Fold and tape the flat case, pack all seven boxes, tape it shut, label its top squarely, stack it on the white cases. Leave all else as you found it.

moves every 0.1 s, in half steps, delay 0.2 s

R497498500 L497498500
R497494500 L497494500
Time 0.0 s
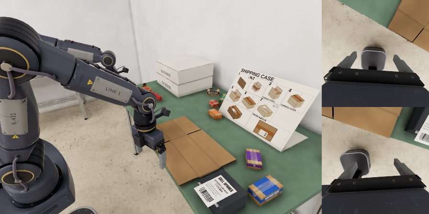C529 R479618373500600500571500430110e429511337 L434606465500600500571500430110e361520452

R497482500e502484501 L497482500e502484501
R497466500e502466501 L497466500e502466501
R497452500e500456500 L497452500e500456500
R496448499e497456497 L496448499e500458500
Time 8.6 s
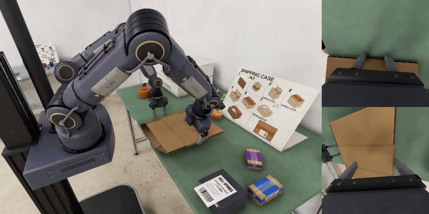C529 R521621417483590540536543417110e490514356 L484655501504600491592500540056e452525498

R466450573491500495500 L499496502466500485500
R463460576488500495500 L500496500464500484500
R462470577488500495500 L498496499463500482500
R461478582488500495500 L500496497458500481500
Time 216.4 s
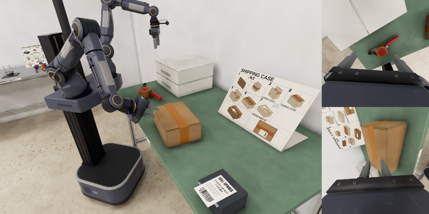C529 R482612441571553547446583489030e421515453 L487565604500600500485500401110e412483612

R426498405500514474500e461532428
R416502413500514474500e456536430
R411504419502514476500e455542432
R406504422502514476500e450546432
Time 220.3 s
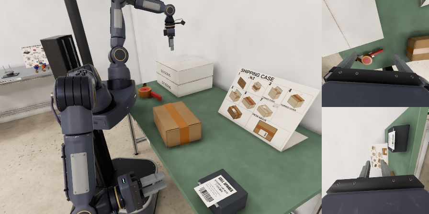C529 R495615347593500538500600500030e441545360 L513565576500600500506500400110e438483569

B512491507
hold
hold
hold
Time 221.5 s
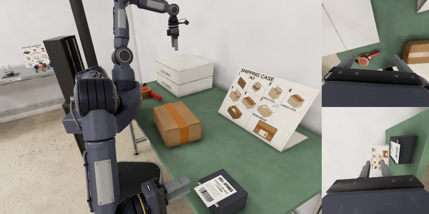C529 R509616342591500541500600500030e455546353 L517565573500600500510500400110e443483561

R520574511
R527560514
R534534518
R537510518
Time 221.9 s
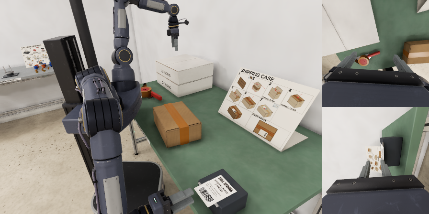C529 R512631343591500541500600500030e456560352 L517565572500600500510500400110e443483561

R532500518
R521498512e521500509
R511496506e515498507
R503498503e503496503
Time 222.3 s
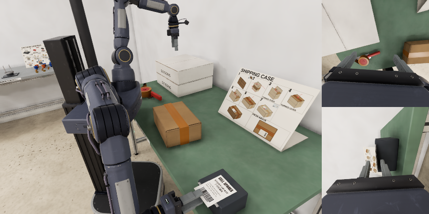C529 R520636347591500541500600500030e459564353 L517565572500600500510500400110e443483561

Re500500500
R499498502500500500470
hold
hold
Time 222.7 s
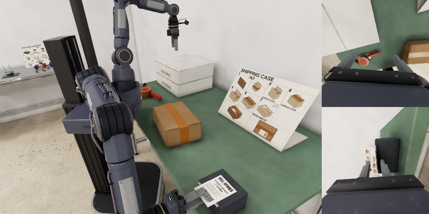C529 R521636347591500541500600500030e461564354 L517565572500600500510500400110e443483561

hold
hold
hold
hold
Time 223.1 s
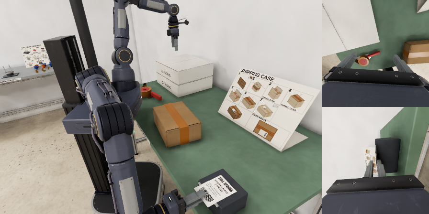C529 R522636348591500541500600500004e461564354 L517565572500600500510500400110e443483561

hold
hold
hold
R494494501
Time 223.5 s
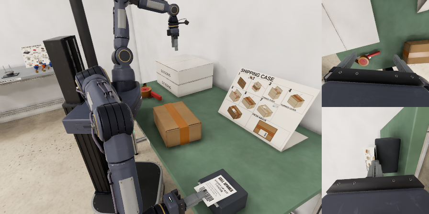C529 R522636348591500541500600500000e461564354 L517565572500600500510500400110e443483561

R491488498
R487482497
R485478496
R482472493
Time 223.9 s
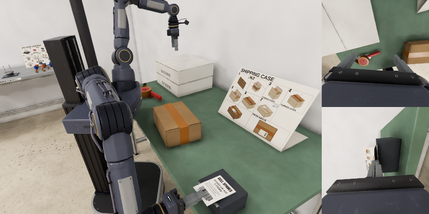C529 R521634347591500541500600500000e461563354 L517565572500600500510500400110e443483561

R476464491
R473456488
R469452487
R472458490
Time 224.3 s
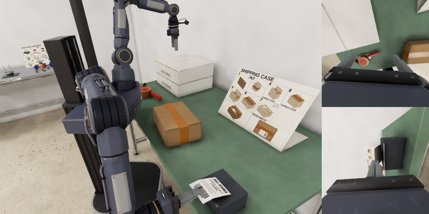C529 R516627345591500541500600500000e458555353 L517565572500600500510500400110e443483561

R481470492
R490482497
hold
hold
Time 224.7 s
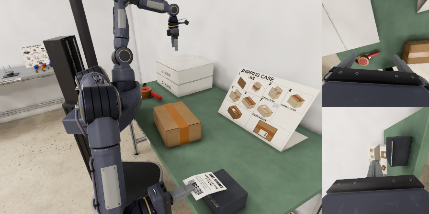C529 R512621343591500541500600500000e456550353 L517565572500600500510500400110e443483561

hold
hold
R497490529497490500500 L504506480502508501460
R493482559496478502500 L510514454504518501460
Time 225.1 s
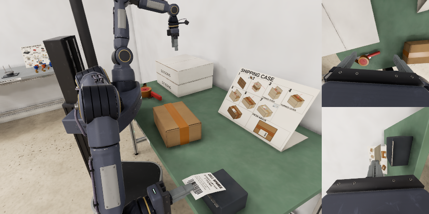C529 R512620343591500541500600500000e456550353 L517565572500600500510500400110e443483561

R490472590496466502500 L516524425506530502460
R485466615495458503500e519448521 L519528404507538504500
R484466629495454503500 L517532392509542505500
R481470632495452503500 L512532391509542505460
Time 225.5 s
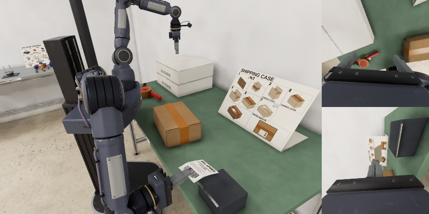C529 R510615361580503560499600497000e460541356 L521570557498600505490504401100e448484562

R481480630495450503500 L505532393508540506460
R480486631495450503500 L497532391508540506460
R480494631495452503500 L488532392508540506460
R480498631496450502500e551480548 L480532393506542508460
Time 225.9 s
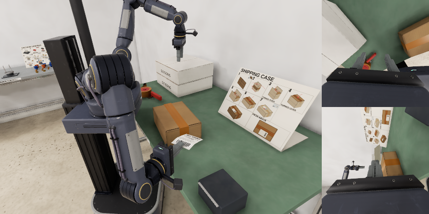C529 R507611385558507581498600493000e465534361 L522576536496599511463509407050e458486561

R480500631496450502500e555484553 L473532395507540511472
R479500633496450502500e555484559 L466534394507540511500
R477500629496452502500 L459534399507540511500
R478500627496450502500 L449534401507542511500
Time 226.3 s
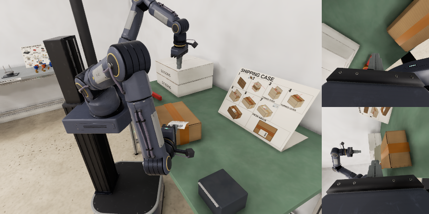C529 R504611413526511596500599489000e475529371 L518583513494598519437511423000e472490556

R479500620496452502500 L444532407505540512500e561528439
R478500617496454502500 L439532411505538512500
R482500597497464503500 L432534416504538514500
R487498569499472502500e531502554 L427532419506538515500
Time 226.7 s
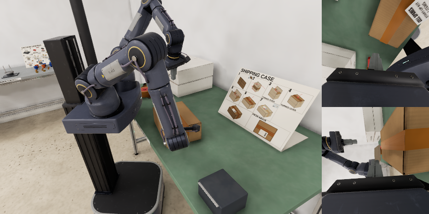C529 R500611440490513599503599487000e486527384 L507591492493596526416508447000e486495543

R493498536 L437526435505532512500
R497498513500496500500 L454518455502522510500
L477508478501510506500
L491502492499504502500
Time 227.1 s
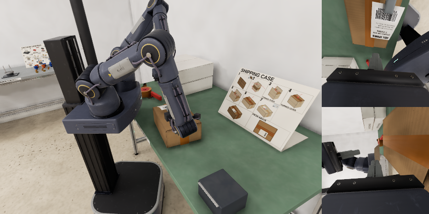C529 R498611452473514595504599487000e492527395 L493597477491594533405502470000e494501526

L499500502
hold
hold
hold
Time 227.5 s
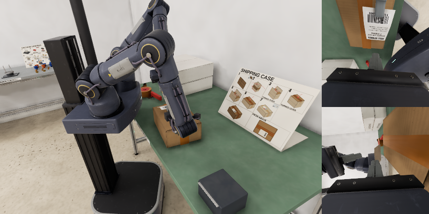C529 R498611452473514595504599487000e493527395 L492598475491594533404500473000e495502522

R499500502
L500498500
hold
L499500502
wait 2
R500512497 L500516497
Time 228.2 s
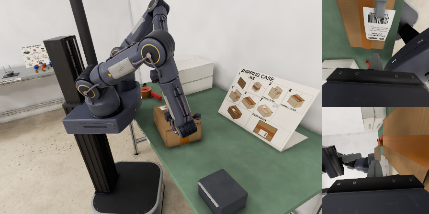C529 R498611452473514595504599487000e493527395 L492598475491594533404500473000e495503522

R502528494 L501538493
R503540490 L503564487
R502546488 L506578484
R502544488 L503582484e536554460
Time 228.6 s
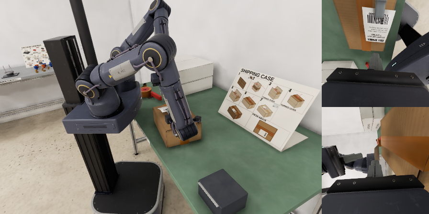C529 R499616451473514595504599487000e494532394 L492606473491594533404500473000e498507518

R502536488 L503578487
R502524491498500499500 L502560494
R501518496 L500544497
L498530499
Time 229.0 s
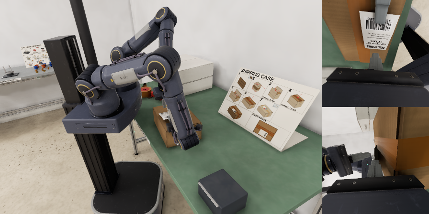C529 R499624448473513595503599487000e496539392 L494621470491594533404500473000e503515512

R497502500 L498522499
L500518500
L499516502
L499508502
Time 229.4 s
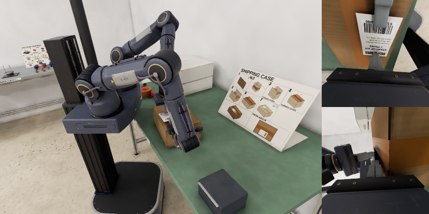C529 R499626448473514595504599487000e496541392 L494627469491594533404500473000e505519508

hold
hold
R499496504500500500514
R499492504500500500512
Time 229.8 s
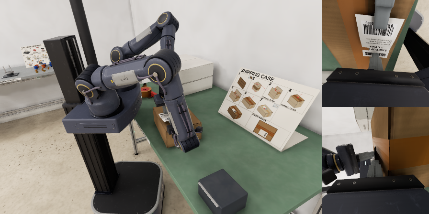C529 R499626448473514595504599486000e496541392 L494628469491594533404500473000e506520507

R498490506
R498492506
hold
R500498500
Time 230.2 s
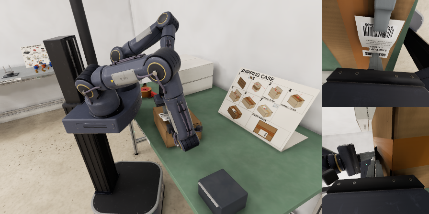C529 R499624448473514595504599486010e496540392 L494628469491594533404500473000e506520507

R502498491
R505498481
R508498468
R510494459e496502492
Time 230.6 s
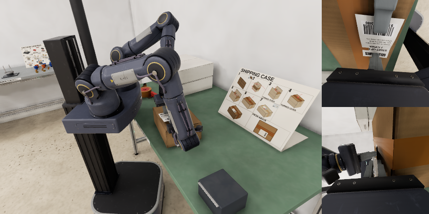C529 R500624447473514595504599486012e496540392 L494628469491594533404500473000e506520507

R516484443
R519472430
R522466420
R520468423499500502540 L499504502
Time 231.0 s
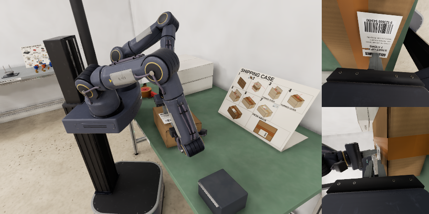C529 R503622437473514595504599486012e495540389 L494628469491594533404500473000e506520507

R508480434492506509540 L503494487
R494490438485514519540e486486486 L507484469
R486496423477524531540e481480485 L509488458
R481496404473530540540e474476478 L510502459
